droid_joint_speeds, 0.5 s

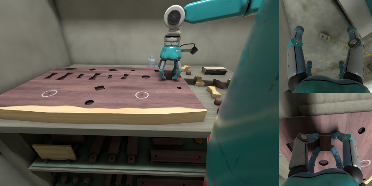R joints -1 87 -9 111 83 -82 -56, 321 -522 852, -3 -2 -100, 23 97 -2, 42, tips 0 -28 123, 28 0 123, 0 27 122, -27 0 122. L joints -11 32 -55 56 -162 23 -49, 44 375 378, 0 0 -100, 0 -100 0, 126, tips 0 73 123, 73 0 123, 0 -73 123, -73 0 123. Torso joints 423. Base. Head -52 30. Camera 131 -71 1039, 53 -68 -50, -79 -61 0

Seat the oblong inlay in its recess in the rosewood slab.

[-0.38, 0.22, 0.35, 0.09, 0.18, 0.10, 0.09, 0.55, 0.000, -0.010, 0.002, 0.011, 0.000, 0.001, 0.000, 0.013, 0.001, -0.012, 0.000, 0.001, 0.00, 0.00, 0.00, 0.00, 0.00, 0.00, 0.00, 0.00, 0.000, 0.000, 0.000, 0.000, 0.000, 0.000, 0.000, 0.000, 0.000, 0.000, 0.000, 0.000, 0.000, 0.000, 0.000, 0.000, 0.00, 0.00]
